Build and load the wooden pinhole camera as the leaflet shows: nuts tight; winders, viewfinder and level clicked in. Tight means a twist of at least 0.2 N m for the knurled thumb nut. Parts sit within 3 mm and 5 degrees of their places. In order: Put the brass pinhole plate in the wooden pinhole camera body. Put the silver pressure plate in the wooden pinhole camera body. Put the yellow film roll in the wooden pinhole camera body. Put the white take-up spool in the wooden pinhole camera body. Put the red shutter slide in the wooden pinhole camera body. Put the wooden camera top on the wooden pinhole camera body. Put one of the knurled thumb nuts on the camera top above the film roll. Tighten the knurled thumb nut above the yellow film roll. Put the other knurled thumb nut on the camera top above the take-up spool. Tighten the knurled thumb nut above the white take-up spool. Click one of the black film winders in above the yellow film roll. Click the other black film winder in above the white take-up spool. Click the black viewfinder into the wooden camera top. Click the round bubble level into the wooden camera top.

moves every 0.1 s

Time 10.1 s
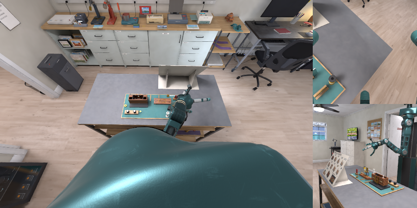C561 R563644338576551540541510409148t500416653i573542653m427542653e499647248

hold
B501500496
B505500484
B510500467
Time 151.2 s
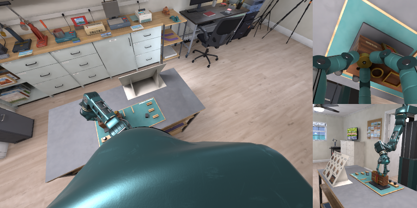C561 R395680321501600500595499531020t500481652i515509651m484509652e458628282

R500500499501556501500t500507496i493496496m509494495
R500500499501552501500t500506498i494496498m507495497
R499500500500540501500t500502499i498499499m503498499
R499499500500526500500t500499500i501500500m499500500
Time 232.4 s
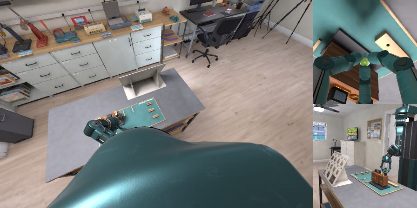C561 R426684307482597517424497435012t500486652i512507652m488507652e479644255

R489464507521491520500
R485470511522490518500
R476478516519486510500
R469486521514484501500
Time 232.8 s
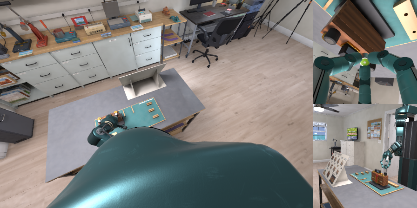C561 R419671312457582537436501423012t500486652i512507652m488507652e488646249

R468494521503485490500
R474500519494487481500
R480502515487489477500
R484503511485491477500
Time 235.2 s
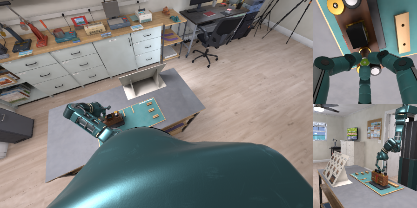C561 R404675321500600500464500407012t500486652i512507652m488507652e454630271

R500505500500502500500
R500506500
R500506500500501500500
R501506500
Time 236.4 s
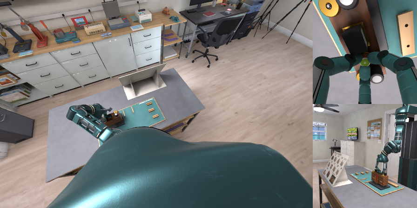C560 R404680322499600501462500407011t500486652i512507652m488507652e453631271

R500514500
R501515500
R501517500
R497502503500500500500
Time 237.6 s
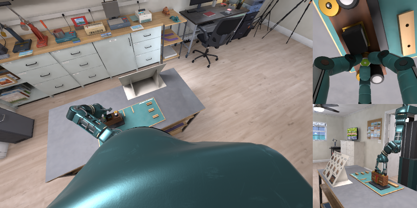C560 R404680322499600501462501407011t500486651i513507651m488507651e453630271

R498502502t500512494i484491491m516491491
Rt500502499i497498499m503498499
R498502502t500499500i501500500m499500500
Rt500499500i501501500m499501500
Rt500498500i501501500m499501500
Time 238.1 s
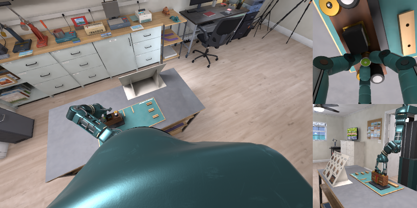C560 R403680322499600501462501407016t500485652i515509652m487508652e453630271

hold
R500499500i499500499m498501500
R500490500
R499478499
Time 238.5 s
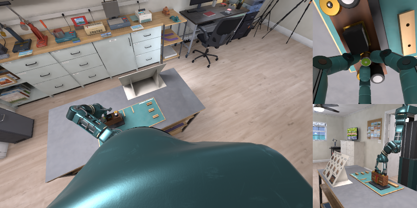C561 R404679321499600501462500407018t500483652i516509652m486508652e454630271

R497465495502498504500
R496459488505495509500t500497500i502501500m497502500
R494463478508493516500t500491501i507504501m492505501
R491470468510492521500t500485501i512507501m487507501
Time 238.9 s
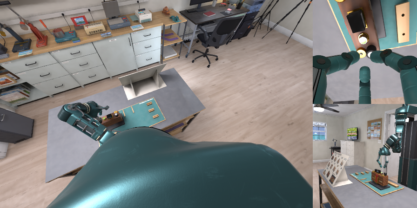C561 R402664317486599507467502406024t500480652i517510652m483510652e457634267

R489480460511491524500t500482501i516509501m484509501
R489488456512491525500t500482500i516510500m484509500
R489496454512491525500
R490500452512491524500
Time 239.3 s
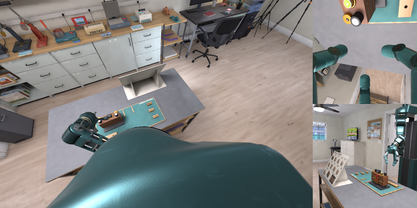C561 R396657300452586519478509403064t500459653i535520652m465520653e473643253

R492502452512491522500
R495503455512491519500
R497503465510492513500
R498503476507494507500
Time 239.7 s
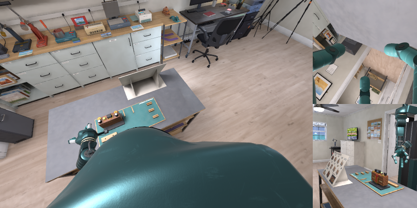C561 R393658283430567524486520403069t500457653i537521652m463521653e492647245

R498502489504497503500
R499502497
hold
hold
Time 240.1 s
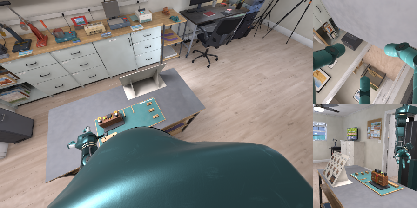C561 R393658280427564525487523404069t500457653i537521652m463521653e495647245

hold
hold
hold
R500500500
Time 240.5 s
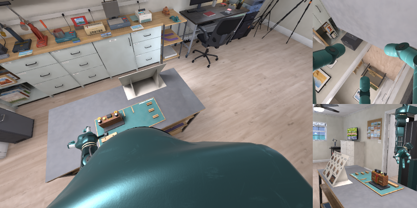C561 R393658280427564525488523404069t500457653i537521652m463521653e495647245

hold
hold
hold
hold
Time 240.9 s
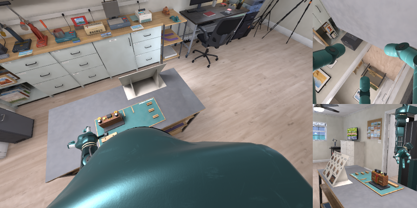C561 R393658280427564525488523404069t500457653i537521652m463521653e495647245

hold
hold
hold
hold
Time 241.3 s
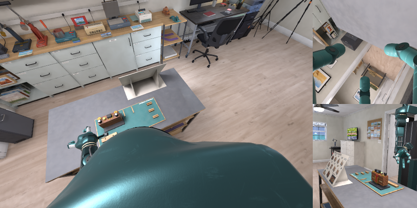C561 R393658280427564525488523404069t500457653i537521652m463521653e495647245

done
